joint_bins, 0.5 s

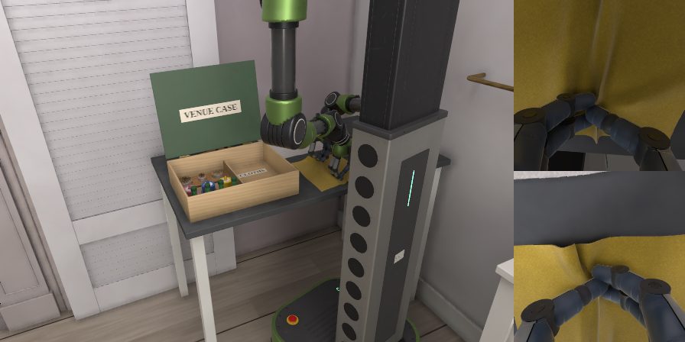R joints 5 -19 98 41 -76 89, 336 -171 17, 0 0 -100, -22 -98 0, 0, tips 0 0 140, 12 1 144, -12 8 144. L joints -68 -9 89 29 -49 133, 180 -137 16, 0 0 -100, -22 -98 0, 0, tips 0 -5 139, 12 -12 144, -12 -12 144. Torso joints 768. Base. Camera -668 861 715, 72 -51 -46, -60 -80 -4

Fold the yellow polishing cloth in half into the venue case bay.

128 125 143 126 119 136 0 128 128 128 128 128 128 128 127 128 128 125 143 123 117 136 0 128 128 128 128 128 128 128 128 128 128 128 128 128
